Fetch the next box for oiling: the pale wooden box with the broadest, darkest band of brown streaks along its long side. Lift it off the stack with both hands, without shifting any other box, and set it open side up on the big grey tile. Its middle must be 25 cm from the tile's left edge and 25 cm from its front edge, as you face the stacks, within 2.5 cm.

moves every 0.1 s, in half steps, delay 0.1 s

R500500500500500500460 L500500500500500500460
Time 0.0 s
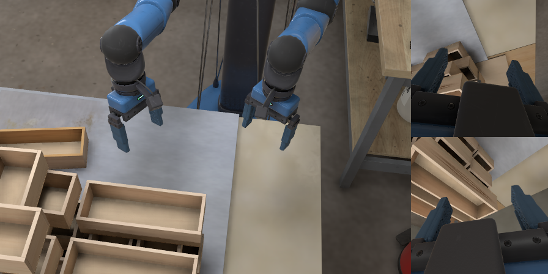C555 R473738415511597478564510576094e479713500 L543748423493599485578496438094e576721500

R497498499501498502460 L495496496497508499460
R494494497500496504460 L489490488495522496460
R489490492502492508460 L482484478492536493500
R486488489504490512468 L475478470488550490500
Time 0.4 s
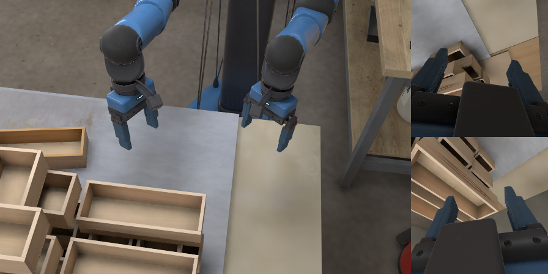C555 R472738414509597478562512578067e479712500 L541747421493598483571493430092e575720499

R482484487505488513500 L470476464486560489460
R479484486506488515500 L468472460484566486472
R479482486506486517500 L467470458485568483500
R479482486506486517500 L465470459484568481500
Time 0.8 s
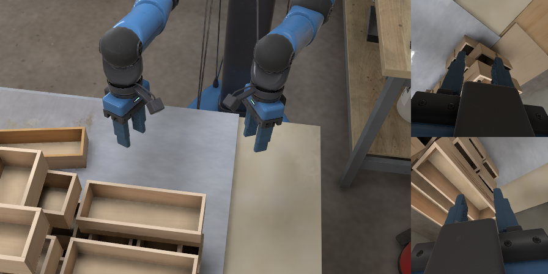C555 R468734411501599483553514584042e479707495 L535741413493597476531479407042e572715495

R479482486506486515500 L465470459484568481500
R479482486506486515500 L465470459485568479500
R479484486506486515500 L467470458484568477500
R478482484507486514500 L465470459484568477500
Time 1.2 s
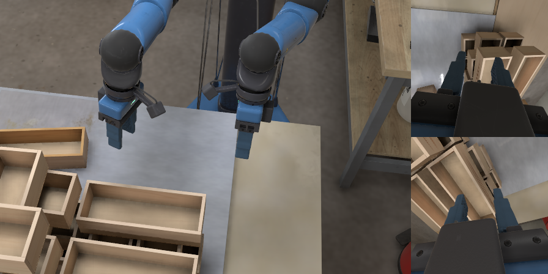C555 R463731408491599487542516590042e480701490 L527735404494595468477468408042e566708490

R478482484507486514500 L465470459483566475500
R479482486508486516500 L467470458484566472500
R480482488508486516500 L468470460485566472500
R479480486509486513500 L465470459484564470500
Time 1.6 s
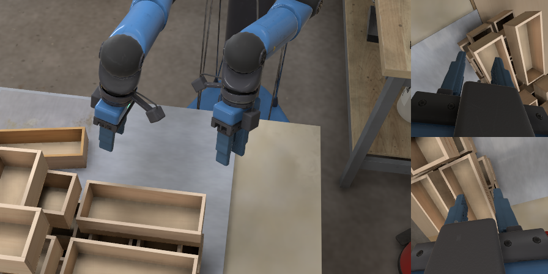C555 R458727404480598492530514594042e480694486 L520729395494592460430468437042e561700485

R479482486509486513500 L465470459484564470500
R479482486509486513500 L465470459483564468500
R480484488509488513500 L469470462484558470500
R482484487508490512500 L472474467485552472500
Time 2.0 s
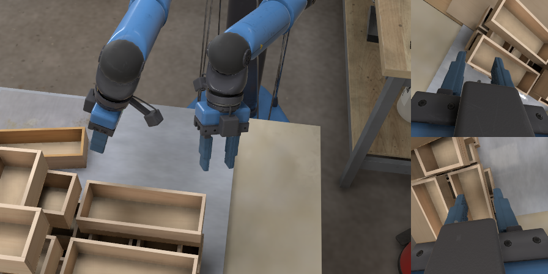C555 R453723401472596496518509598042e480686481 L512723385494588452403483481042e556689481

R486486489507490510500 L477478473490542476500
R492488493505492506500 L484484481493530481500
R496492497 L490488489494518489500
R497496499501500502500 L495496496497508495500
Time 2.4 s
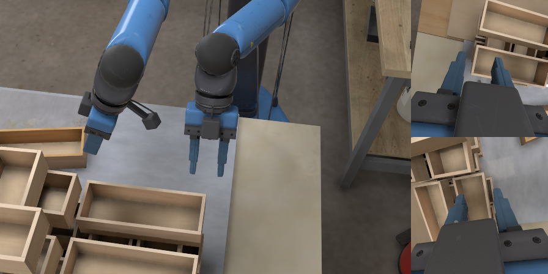C555 R451721399466594499512505599042e480678478 L508719380494585448400499510042e553679478

hold
L501500502
hold
hold
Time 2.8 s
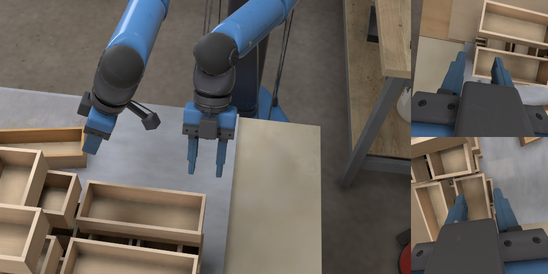C555 R450721399465594500512505599042e480677478 L507718380494585447401501512042e553678478

R501502502 L501504502
R501512502e501518502 L501512502e502516499
R501526502e500530500 L500526500e502530499
R500538500e500542500 L500538500e502540499
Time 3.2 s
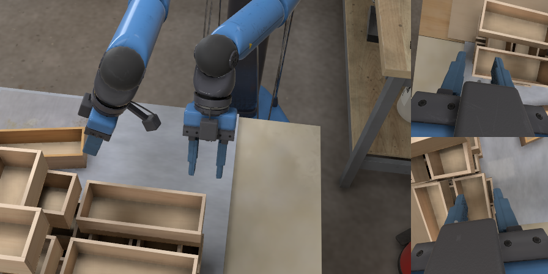C555 R451723399465594499512505599042e480679478 L508720380494585447401500511042e553680478

R499546498e500546500 L499546498e500546500
R500556500e501548502 L500556500e501548502
R500554500e501546502 L500552500e501546502
R500544500e500544500 L501544502e500544500
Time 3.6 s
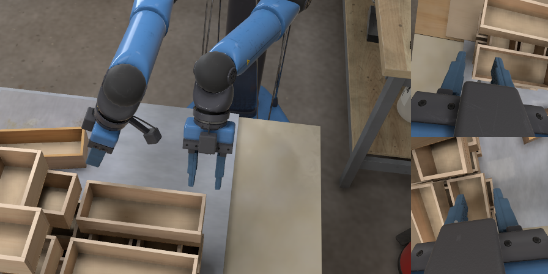C555 R450734399465594500512505599042e481689478 L508732380494585448401500511042e553689478

R501542502e500546500 L501540502e500544500
R501540502e500546500 L501540502e500546500
R501542502e500546500 L500542500e500544500
R500542500e500546500 L500544500e500544500
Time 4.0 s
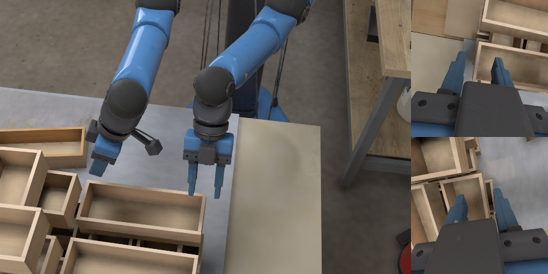C555 R451744399465594499512505599042e481698478 L508741380494585447401500511042e553699478

R500546500e500546500 L500544500e500546500
R500544500e500544500 L500544500e500546500
R500542500e500544500 L500544500e500546500
R501534502e500544500 L501536502e500544500
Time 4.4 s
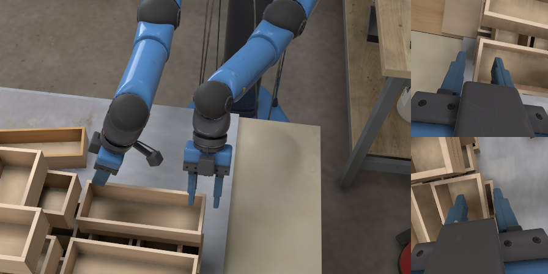C555 R451754399465594499512505599042e481708478 L508751380494585447401500511042e553709478

R501524502e500534500 L501522502e500534500
R500510500 L498510501
L498500501
hold
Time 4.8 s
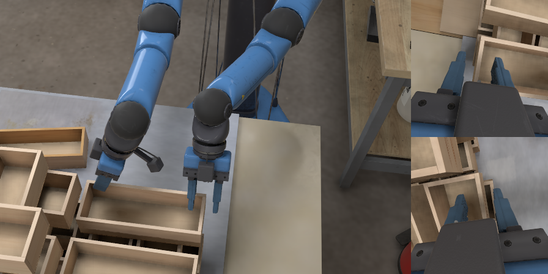C555 R451758399465594499512505599042e481715478 L507756379494585447401500511042e553716478

hold
hold
R499512498 L499514498498500501500
R496528497 L497526495
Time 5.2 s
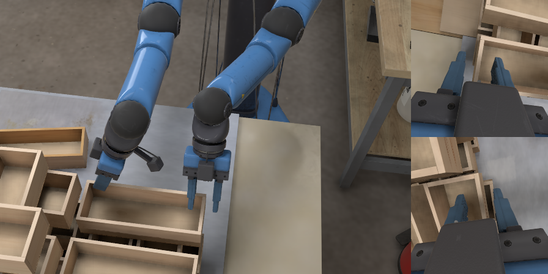C555 R451758399465594499512505599042e481715478 L507756380494585447401500511042e553716478

R496544497 L498544496
R499556498 L499552498
R500552500 L501554502
R501542502500498500489 L500542500500500500486
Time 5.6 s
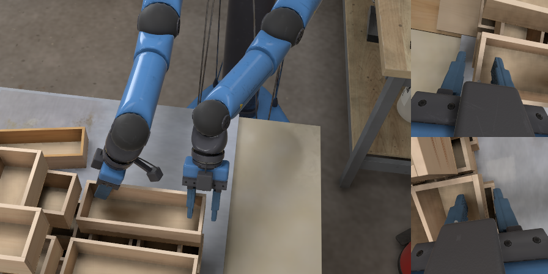C555 R450769398465594500512505599042e480715478 L507766379494585447401500511042e553716478

R501530502 L501530502
R501522502 L501520502
R500510500
hold
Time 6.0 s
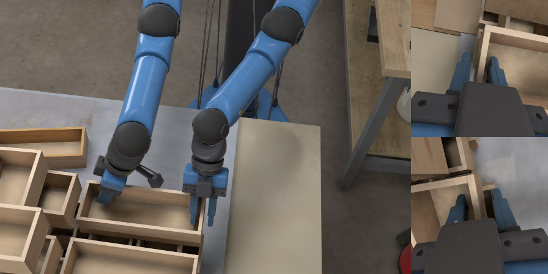C555 R450775399465594500511505599033e480716478 L507772379494585447401500511028e553716478

hold
R500500500500500500469 L498500501500500500472
hold
hold
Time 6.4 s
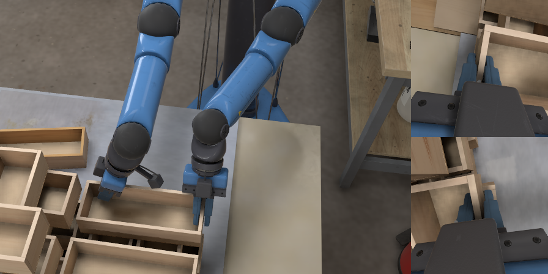C555 R450775398465594500511505599013e480715478 L507772379494585447401500511012e552715478

R502498499
L503500501500500500500
R503492496 L504492500496500500500
R506484499 L507482501489500501500
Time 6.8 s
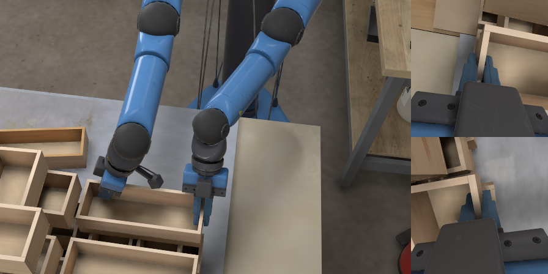C555 R450775399465594500512504599012e480714478 L507772379493584446401500512012e553717478

R510472506 L510470506
R512466514 L510466511496500500500
R508476512 L506476508
R503492505
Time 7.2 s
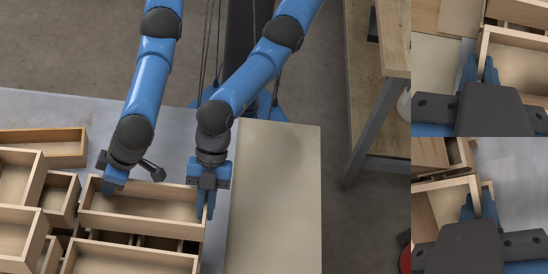C555 R452769400465594499511505599012e481719480 L509766380493582443401500512012e555725481

hold
R500500500500500500500
hold
hold
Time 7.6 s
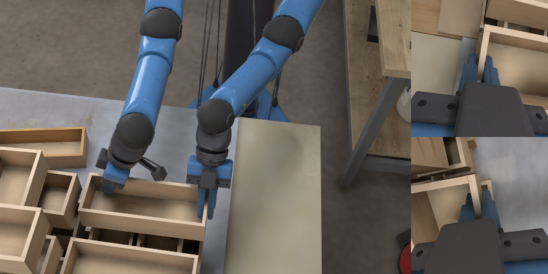C555 R452769400465594499512505599012e481720480 L509766380493582443401500512012e555726482

R501496502
hold
L501498502
L500496500
hold
